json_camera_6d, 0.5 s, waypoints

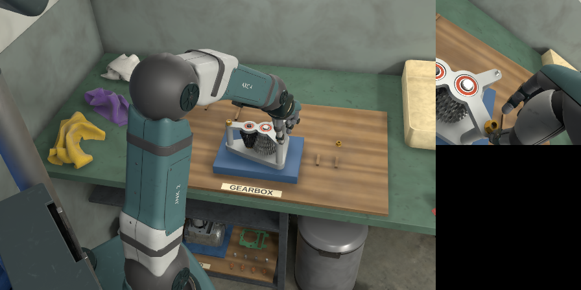R 171 -28 1182, 7 74 67, 57 -58 59, 15, tips 14 25 125, 16 67 125, 6 43 74. Base. Camera 930, -7 -74 -67
{"arm": {"position": [0.171, -0.028, 1.182], "rotation": [-0.821, -0.339, 0.459, 0.567, -0.579, 0.586], "gripper": 0.015, "thumb": [0.014, 0.025, 0.125], "index": [0.016, 0.067, 0.125], "middle": [0.006, 0.043, 0.074]}, "base": [0.000, 0.000, 0.000]}

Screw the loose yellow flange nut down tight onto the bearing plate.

{"arm": {"position": [0.145, -0.014, 1.171], "rotation": [-0.837, -0.324, 0.441, 0.543, -0.593, 0.595], "gripper": 0.011, "thumb": [0.016, 0.028, 0.124], "index": [0.016, 0.067, 0.125], "middle": [0.006, 0.043, 0.074]}, "base": [0.000, 0.000, 0.000]}
